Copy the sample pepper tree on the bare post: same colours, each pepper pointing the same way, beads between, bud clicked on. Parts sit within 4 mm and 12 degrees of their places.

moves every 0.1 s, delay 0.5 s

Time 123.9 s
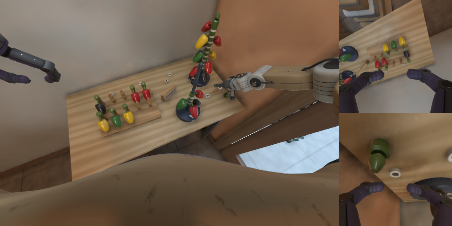C564 R589653375497581558400500495039t500472630i500527630e608555299 L431553297500599516400500498039t500528630i500472631e386483255

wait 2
R500499499
hold
R500503501
R501511505
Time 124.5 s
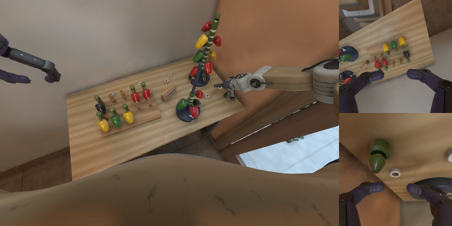C564 R588653375497581559400500495039t500472630i500527630e608555299 L431553297500599515400500498039t500528630i500472631e386483255

R501516507
R500515504
R499511501
R499507499
R500504498
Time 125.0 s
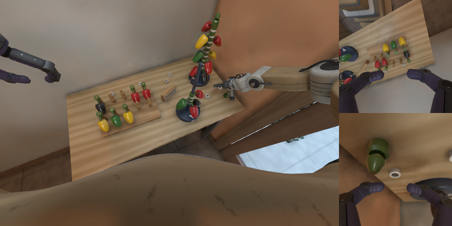C564 R589655377497581559400500495039t500472630i500527630e606557299 L431553297500599516400500498039t500528630i500472631e386483255

hold
hold
Rt500505500i500495500
R500498499
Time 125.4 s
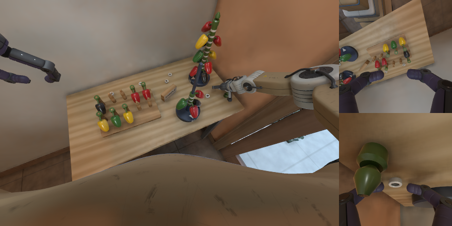C564 R589661378497581559400500495039t500472630i500527630e601562299 L431553297500599516400500498039t500528630i500472631e386483255

R500497499i500495500
Rt500503499i500495500
Ri500495500
Rt500502500i500495500
Rt500503500i500495500
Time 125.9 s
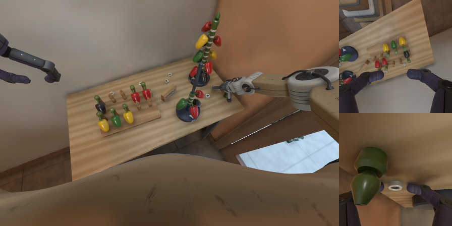C564 R589662378497581559400500495034t500474630i500525630e600564299 L431553297500599516400500498039t500528630i500472631e386483255

Rt500503500i500495500
Rt500499500i500499500
Rt500503498i500494497
Rt500508496i500488493
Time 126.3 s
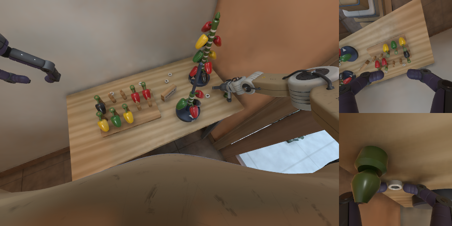C564 R589662378497581559400500495024t500478630i500519630e600564299 L431553297500599515400500498039t500528630i500472631e386483255

Rt500511494i500483490
Ri500485491
Rt500512494i500483491
hold
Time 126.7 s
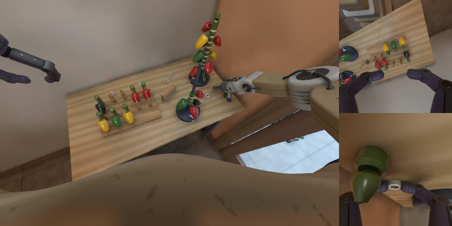C564 R589661378497581559400500495021t500479630i500517631e600563299 L431553297500599516400500498039t500528630i500472631e386483255

hold
hold
hold
hold
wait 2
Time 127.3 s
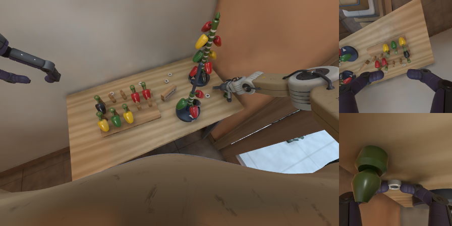C564 R589661378497581559400500495018t500480630i500515630e600563299 L431553297500599516400500498039t500528630i500472631e386483255

hold
R500488499
R499476499500499500500
R497463498497499500500
R492454496494498500500
R486446493492497500500e509457509
R482444491492496499500e504457508
R479444489493496499500e502460505
R476444487495496499500e502462502
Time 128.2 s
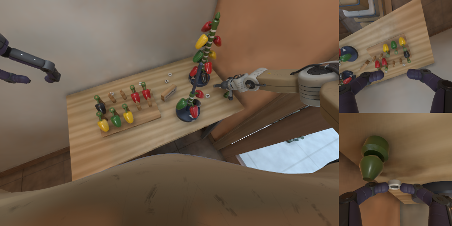C564 R588653378497582558400500494018t500481630i500515630e606556300 L431553297500599515400500498039t500528630i500472631e386483255

R475445485497495499500e500466500
R474446484498495500500e499466499
R475447482499494500500
R476447479500494500500
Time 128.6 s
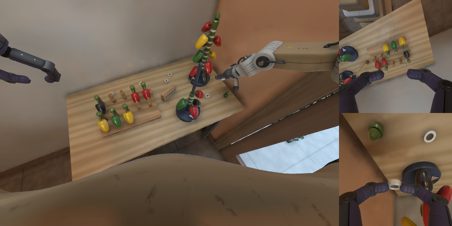C564 R581630375495587549401500489018t500481630i500515630e610538301 L431553297500599515400500498039t500528630i500472631e386483255

R477448477501495500500
R477449475502495501500
R477450471503494501500
R478452468503494501500e499471490
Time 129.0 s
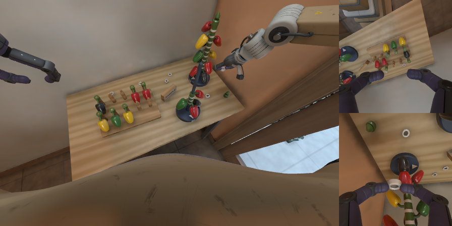C564 R571610369492588547401500483018t500481630i500515630e612526301 L431553297500599515400500498039t500528630i500472631e386483255

R476456465502494501500
R472460462502495501500
R468467460502495501500
R463474461502495501500
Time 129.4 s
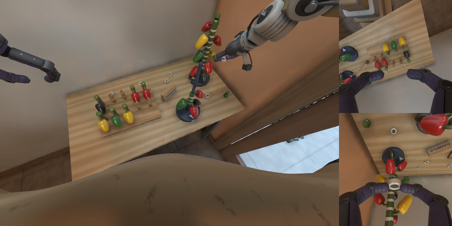C564 R560586358486586550404500473018t500481630i500515630e614511296 L431553297500599515400500498039t500528630i500472631e386483255

R461486469502496501500
R462496480502496501500e466485508
R471504494
R485508504
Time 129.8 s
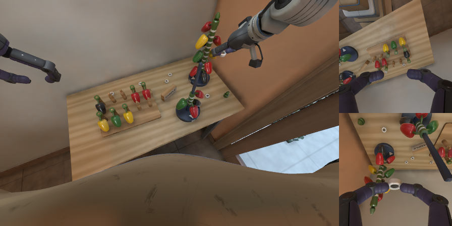C564 R550571345482583553406500467018t500481630i500515631e613503293 L431553297500599515400500498039t500528630i500472631e386483255

R495505505
hold
hold
hold
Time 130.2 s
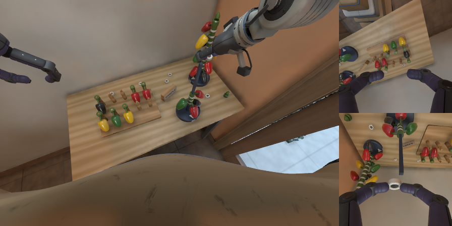C564 R533567335478581554408501461018t500481630i500515631e599493296 L431553298500599515400500498039t500528630i500472631e386483256

hold
hold
R501500499498500500500
R501502498495500500500
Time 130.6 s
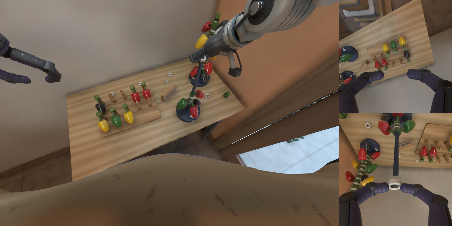C564 R532569336477581554408500461018t500481630i500515631e597495297 L431553297500599516400500498039t500528630i500472631e386483255

R500503497492500500500
R500504497491499499500
R500504498494499500500t500511494i500482489
R501504498498500500500
R501504498
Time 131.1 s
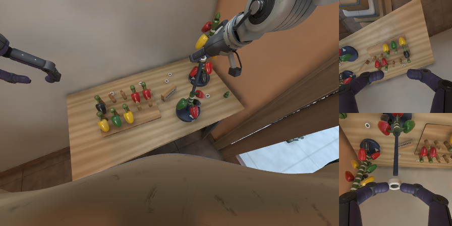C564 R532569336477582552408499461018t500481630i500515631e598495297 L431553298500599516400500498039t500528630i500472631e386483255

R501505498
hold
hold
R500500499
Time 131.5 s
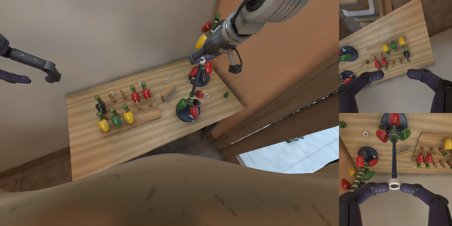C564 R531571335477587543408496461018t500481630i500515631e598497298 L431553297500599515400500498039t500528630i500472631e386483255

hold
hold
hold
R501511499
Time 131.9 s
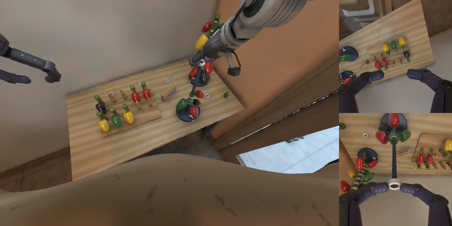C564 R531573335478587543408496461018t500481630i500515631e598498298 L431553297500599516400500498039t500528630i500472631e386483255

R501525499
R500537499
R500543499
R501547499e495531513
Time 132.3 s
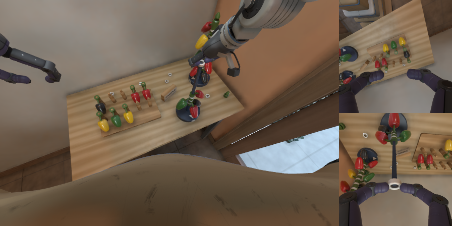C564 R531573335478587544408496461018t500481630i500515631e598498298 L431553297500599515400500498039t500528630i500472631e386483255

R500546499e496530511
R500543499
R501540498
R501531499
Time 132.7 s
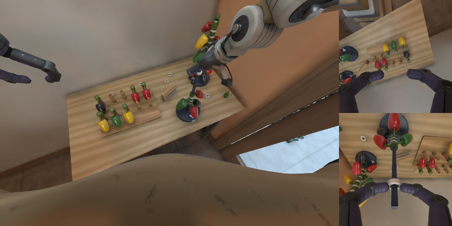C564 R531589335478587543408496461018t500481630i500515631e596508304 L431553298500599516400500498039t500528630i500472631e386483255

R501521499
R501513498t500510495i500484490
R501508498t500508496i500486492
R501504499t500505498i500491495
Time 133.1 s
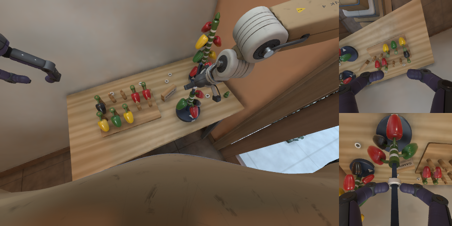C564 R531608335478587543408496461018t500481630i500515631e595521308 L431553297500599516400500498039t500528630i500472631e386483255

hold
Rt500506497i500490494
Rt500507496i500488493
Rt500506497i500490495 L501500500
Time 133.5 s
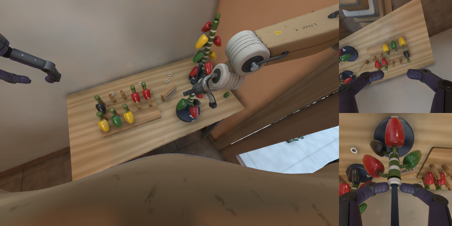C564 R532615335478587544408496461018t500481630i500515630e595526308 L431553297500599516400500498039t500528630i500472631e386483255

Rt500502499i500496498 L499509503500498500500e501501503
Rt500499500i500501500 L496520508501494500500e501503506
Rt500496500i500503500 L493532513502489500500e500508515
Rt500494500i500506500 L491540517503484500500e500514524
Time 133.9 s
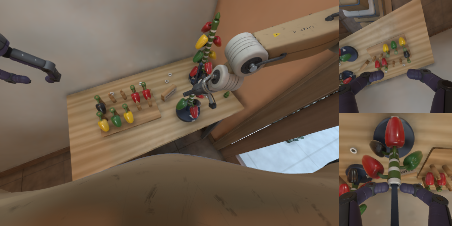C564 R532615335478587544408496461018t500481630i500515630e595527309 L431553297500599516400500498039t500528630i500472631e386483256

R500499499t500489501i500513500 L489548518504480501500e501519529
Rt500494500i500510500 L488553517505478501500e503523532
Rt500498500 L489554514506478502500e504529536
R501497497 L489555512507478503500e508532538
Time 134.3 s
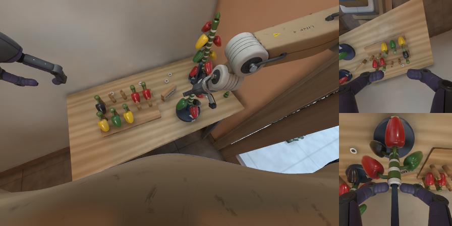C564 R532615335478587544408496461019t500480630i500515630e595527309 L430559300499599516400500492039t500528630i500472631e386483257

R504491490 L491558510508478504500e515533540
R508481483499500500500 L493558509508478505500e524535542
R512471476497503499500 L495557509509478506500e532540543
R514462472494506497500 L495556508509478507500e538544540
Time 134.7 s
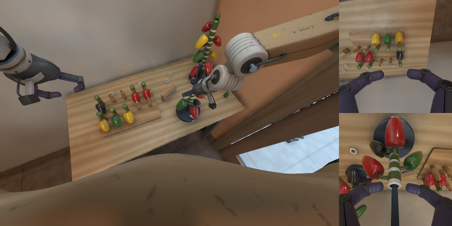C564 R532616335478587544408496461039t500471630i500526630e595527308 L424581308492598519407500463039t500528630i500472631e387491268

R515452473492508496500e497450488 L495552508509480508500
R516445477492508495500e502447481 L495544507507483508500
R515440480491508495500e508450475 L495534505505488505500
R513439481490508496500e510454471 L496522503504493503500
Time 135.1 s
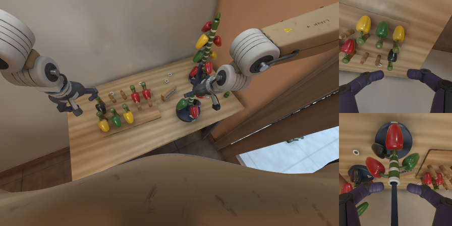C564 R534609329478588542407496462039t500472630i500528630e596521307 L420609314476594524426499432039t500528630i500472631e397509289

R511441478490508496500e508453465 L498510501
R511441473491508496500e507458462
R512443469491508497500e510468463 L500499498500500500500
R514447467491507497500e510471460
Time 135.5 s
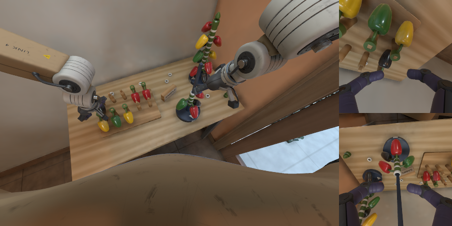C564 R540590320487592536404497472039t500472630i500528630e596504302 L417627317461589525444499417039t500528630i500472631e410522299

R513455470492505498500e508476464
R509466476494504499500e505486475 L500499499
R505480486496502499500
hold
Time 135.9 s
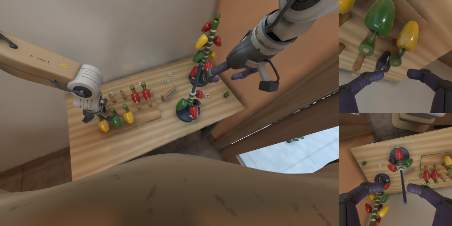C564 R546562308495597524401499485039t500472630i500528630e602482283 L416632318459587525448500415039t500528630i500472631e413529301

hold
hold
hold
hold
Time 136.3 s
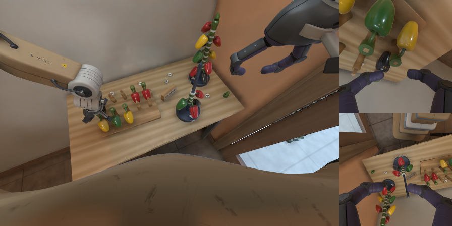C564 R551548299498599517400499491039t500472630i500528630e605475271 L416632318459587525448500415039t500528630i500472631e413529301

hold
R500499498
hold
hold
Re498500501 L495508501e493512498
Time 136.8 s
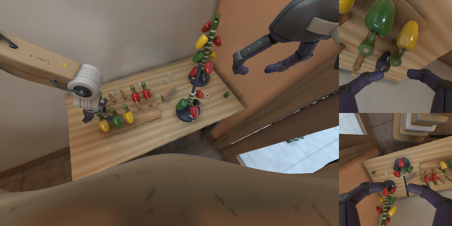C564 R551548299498599516400500491039t500472630i500528630e605475271 L416632318459587525448500415039t500528630i500472631e413529301

L491518503e487522496
R500499498 L492520503501500500500e490523496
L496516501e495519497
L499511500e497516497
L500507499e497513497
hold
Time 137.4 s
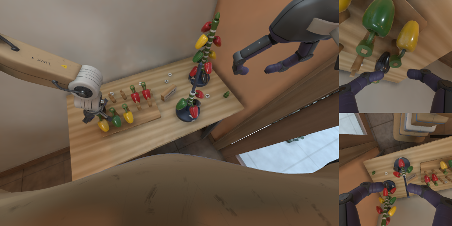C564 R551548298498599516400500491039t500472630i500528630e605474271 L414636319458587525448500415039t500528630i500472631e410533300

hold
hold
Lt500488500i500512500
L500499499t500495498i500507497
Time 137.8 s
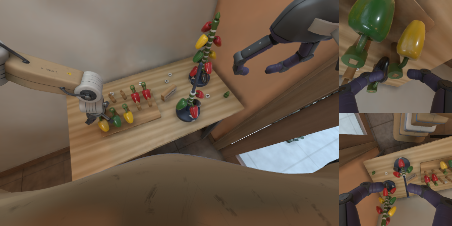C564 R551548298498599516400500491039t500472630i500528630e605475271 L413642320458587525448500415039t500528630i500472631e408540299

Lt500497500i500504500
Lt500500501i500502500
Lt500499501i500499501
Lt500497500
Lt500496499
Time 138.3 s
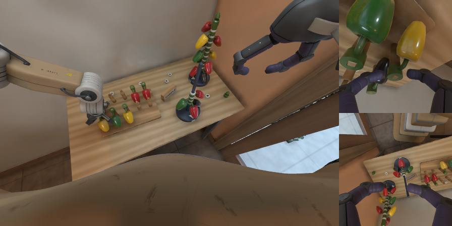C564 R551548298498599516400500491039t500472630i500528630e605475271 L413642320458587526448500415028t500522630i500477631e408540299

Lt500499499i500502499
Lt500493496i500514494
Lt500487492i500524487
Lt500483489i500527483
Lt500484490i500525484
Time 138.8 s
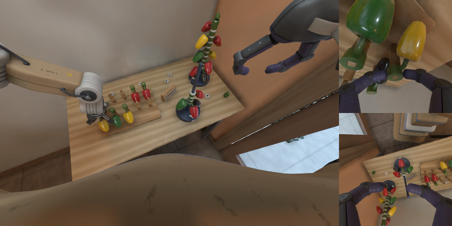C564 R551548298499599516400500491039t500472630i500528630e605475271 L413642320459587526448500415025t500520630i500478630e408540299

Lt500483490
Lt500484491i500525485
Lt500485491i500524486
Lt500486492i500523487
Li500522487
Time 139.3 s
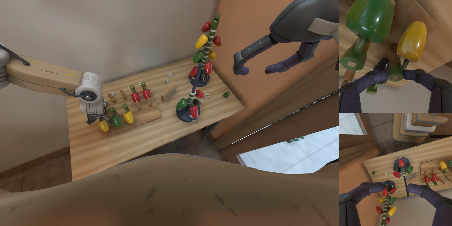C564 R551548298499599516400500491039t500472630i500528630e605475271 L413642320459587526448500415021t500518629i500481629e408540299

L501492499t500487492i500521488
L501480499t500487493i500521489
L500466499i500520489
L500454499t500488493e498462500
L502450499499505500500e498452497
L506451500499514499500
L511457501498521499500i500519490
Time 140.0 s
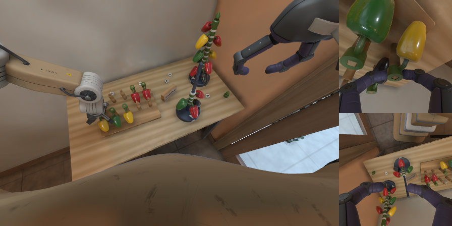C564 R551548298499599516400500491039t500472630i500528630e605475271 L413640320459587526448500415021t500518629i500481630e407538299

L516464502497524499500
L521469503497526498500
L526471503498527498500
L528472502498527499500
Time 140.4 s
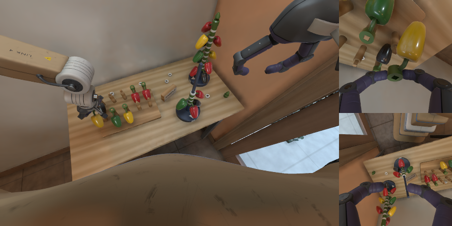C564 R551548298499599516400500491039t500472630i500528630e605475271 L414624320460588527445501416021t500518629i500481630e406525298

L528473500497527499500e493482488
L528474499497527499500
L527473498498527499500
L526472497498527500500
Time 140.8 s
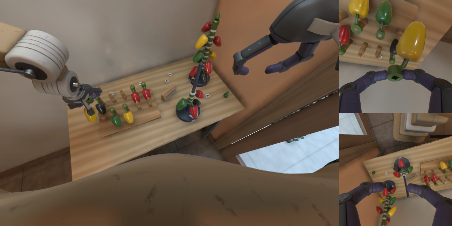C564 R551548298499599516400500491039t500472630i500528630e605475271 L422606322476590537417500444021t500518629i500481630e398510291

L526471496498527500500
L526472496498527500500
L526471496498527500500
L525471496499527500500
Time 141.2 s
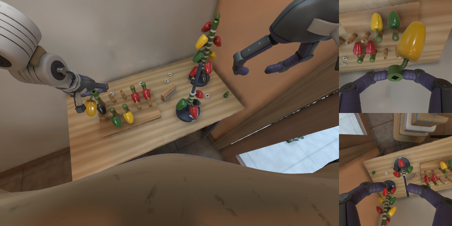C564 R551548298499599516400500491039t500472630i500528630e605475271 L434596322492591540402500482021t500518629i500481630e395503286

L525470495499528500500
L525471495499528500500
L525471495499527500500
L523472496500524500500
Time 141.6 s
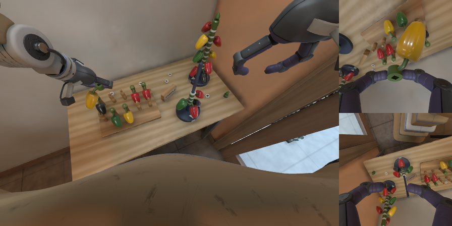C564 R551548298499599516400500491039t500472630i500528630e605475271 L446584321508592538402500522021t500518629i500481630e393498281

L521475496500519500500
L514483497500512500500
L507492498
hold
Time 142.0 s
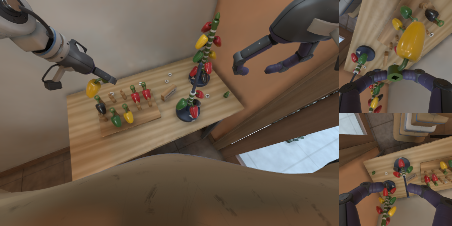C564 R551548298499599516400500491039t500472630i500528630e605475271 L457572319522593530419500559021t500518629i500481630e393495278

hold
hold
hold
B501500499
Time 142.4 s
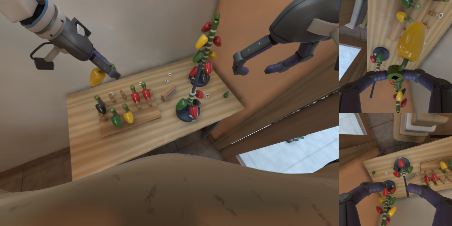C564 R551548298499599516400500491039t500472630i500528630e605475271 L464563318528593524436500577021t500518629i500481630e395492278

B505498491
L500498499 B513493476
B521489460
L503499502499500501500 B528485446
B532482438
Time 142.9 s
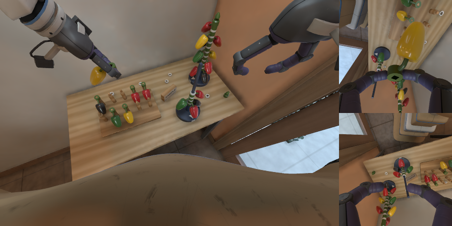C564 R551548298499599516400500491039t500472630i500528630e605475271 L465563318528593524436500577021t500518629i500481630e395492278

B534481433
B532482436
B529484443
B524487454
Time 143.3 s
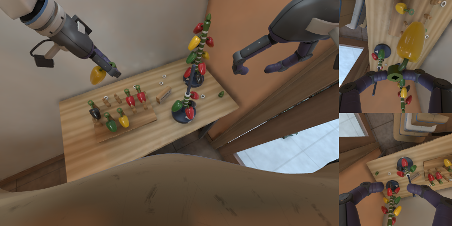C563 R551548299499599516400500491039t500472630i500528630e606475273 L465563318529593524436500577021t500518629i500481630e396492280

B517491469
B507496487
hold
hold
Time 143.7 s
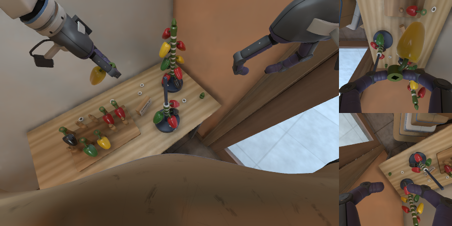C564 R551548298498599516400500491039t500472630i500528630e607474270 L464563317528593523436500577021t500518629i500481630e397492281

L499499499
hold
hold
hold
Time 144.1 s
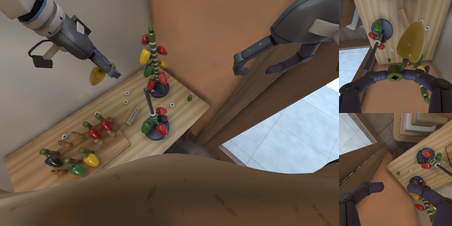C564 R551548298498599516400500491039t500472630i500528630e605474270 L464563317528593523436500577021t500518629i500481630e394491277

hold
hold
hold
L506500497501505500500
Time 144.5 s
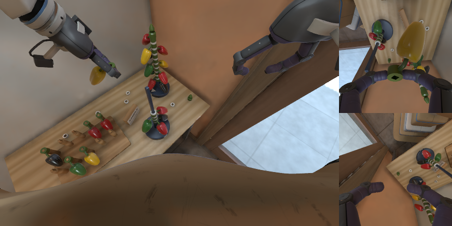C564 R551548299499599516400500491039t500472630i500528630e605475271 L464563318528593523436500577021t500518629i500481630e396492278

L512500495501510499500
L516500493501515499500
L519501491502520498500
L521502490502523498500
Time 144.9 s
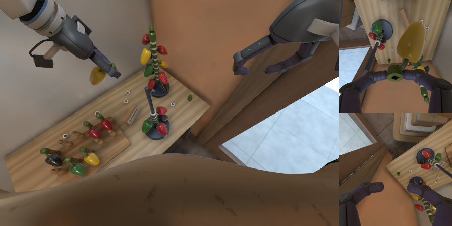C564 R551548298499599516400500491039t500472630i500528630e605475271 L464563318528593523436500577021t500518629i500481630e395492278

L523502489502525497500
L523503489501526497500
L523504491501526497500
L521505492501524497500e512505511
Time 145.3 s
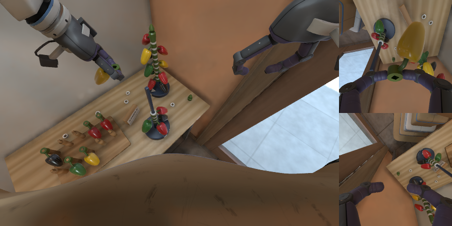C564 R551548298499599516400500491039t500472630i500528630e605475271 L470564316533592520450499587021t500518629i500481630e397493280

L518506494501520497500e512504510
L513505496501515498500
L509505496500510499500
L505502497500505499500
